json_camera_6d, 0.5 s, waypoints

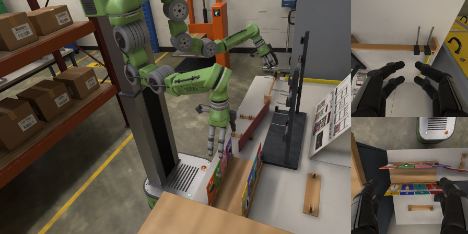R 173 84 904, 17 81 56, 46 -57 68, 126, tips 18 -74 147, 18 74 147, -18 74 147, -18 -74 147. L 617 -327 1560, 60 77 23, 46 -56 69, 21, tips 19 19 147, 18 -18 146, -18 -18 147, -18 18 146. Base. Camera 863, -17 -81 -56
{"right": {"position": [0.173, 0.084, 0.904], "rotation": [-0.873, -0.143, 0.467, 0.458, -0.571, 0.681], "gripper": 0.126, "thumb": [0.018, -0.074, 0.147], "index": [0.018, 0.074, 0.147], "middle": [-0.018, 0.074, 0.147], "ring": [-0.018, -0.074, 0.147]}, "left": {"position": [0.617, -0.327, 1.560], "rotation": [-0.654, 0.305, 0.692, 0.464, -0.561, 0.686], "gripper": 0.021, "thumb": [0.019, 0.019, 0.147], "index": [0.018, -0.018, 0.146], "middle": [-0.018, -0.018, 0.147], "ring": [-0.018, 0.018, 0.146]}, "base": [0.000, 0.000, 0.000]}

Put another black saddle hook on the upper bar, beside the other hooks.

{"right": {"position": [0.173, 0.084, 0.904], "rotation": [-0.873, -0.144, 0.467, 0.458, -0.570, 0.681], "gripper": 0.126, "thumb": [0.018, -0.074, 0.147], "index": [0.018, 0.074, 0.147], "middle": [-0.018, 0.074, 0.147], "ring": [-0.018, -0.074, 0.147]}, "left": {"position": [0.627, -0.305, 1.602], "rotation": [-0.656, 0.302, 0.692, 0.459, -0.568, 0.683], "gripper": 0.021, "thumb": [0.019, 0.019, 0.146], "index": [0.018, -0.018, 0.146], "middle": [-0.018, -0.019, 0.146], "ring": [-0.018, 0.019, 0.146]}, "base": [0.000, 0.000, 0.000]}
